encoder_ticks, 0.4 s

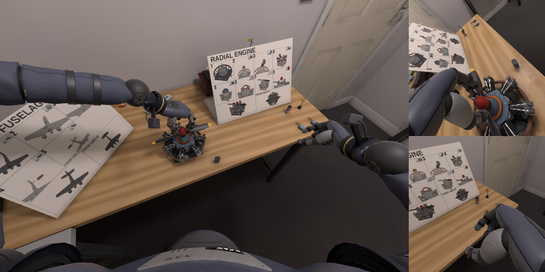R joints -27 58 19 134 39 -55 82, 448 -331 171, 35 51 -79, 82 -58 0, 21, tips 15 22 124, 15 72 125, 7 43 74, -10 40 66, -21 39 60. L joints 101 39 -123 104 98 -26 -10, 511 83 129, 1 0 -100, -39 92 0, 33, tips 15 -23 124, 23 -71 125, 6 -71 125, -10 -40 66, -21 -40 59. Torso joints 746. Base. Head 0 54. Camera 123 0 627, 58 0 -81, 0 -100 0
1739,2708,2262,3571,2489,1423,2978,21,15,22,124,15,72,125,7,43,74,-10,40,66,-21,39,60,3196,2490,647,3230,3169,1755,1940,33,15,-23,124,23,-71,125,6,-71,125,-10,-40,66,-21,-40,59,746,0,0,2048,2048,2668

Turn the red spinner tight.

1739,2711,2268,3575,2493,1418,2980,21,16,21,124,15,72,125,7,44,74,-10,40,65,-21,39,59,3207,2493,645,3320,2731,1685,2571,33,15,-23,124,23,-71,125,7,-71,125,-10,-40,66,-21,-39,60,743,0,0,2048,2050,2668
